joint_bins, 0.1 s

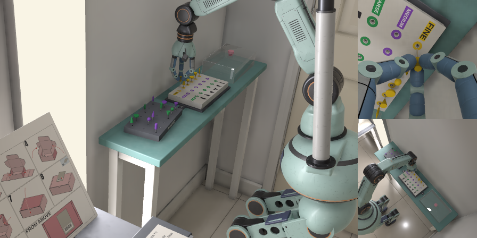R joints -3 18 96 -1 54 2, 486 25 90, 1 0 -100, 100 2 1, 5, tips 0 -10 146, 10 5 146, -9 5 146. Torso joints 157. Base. Camera -288 1576 872, 39 -78 -49, -87 -48 9

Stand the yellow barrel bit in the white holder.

128 129 128 128 127 128 0 128 128 128 128 128 128 128 128 128 128 128 128 128
